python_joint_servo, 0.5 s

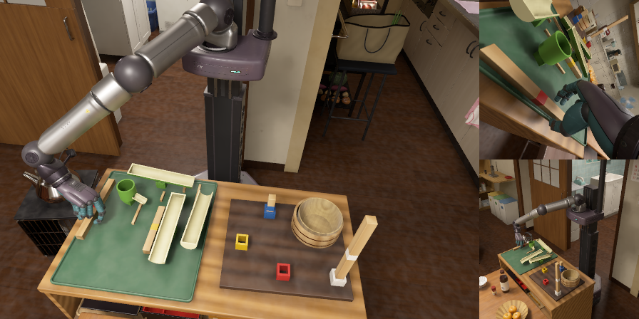R joints 27 102 -48 30 -89 -84 17, 595 -281 30, 32 1 -95, -4 100 -1, 38, tips 15 20 124, 24 74 126, 6 74 125, -10 40 65, -21 39 59. Torso joints 875. Base. Camera 1071 245 853, -71 -10 -70, -18 98 4
arm.servo_j([0.472, 1.787, -0.831, 0.531, -1.552, -1.469, 0.297])
arm.gripper.move(0.038)
arm.move_thumb(0.015, 0.020, 0.124)
arm.move_index(0.024, 0.074, 0.126)
arm.move_middle(0.006, 0.074, 0.125)
arm.move_ring(-0.010, 0.040, 0.065)
arm.move_little(-0.021, 0.039, 0.059)
torso.move(0.875)
base.move(0.000, 0.000, 0.000)

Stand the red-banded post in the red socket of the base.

arm.servo_j([0.479, 1.803, -0.830, 0.507, -1.550, -1.461, 0.303])
arm.gripper.move(0.034)
arm.move_thumb(0.015, 0.019, 0.124)
arm.move_index(0.024, 0.068, 0.126)
arm.move_middle(0.006, 0.069, 0.125)
arm.move_ring(-0.010, 0.040, 0.066)
arm.move_little(-0.021, 0.039, 0.060)
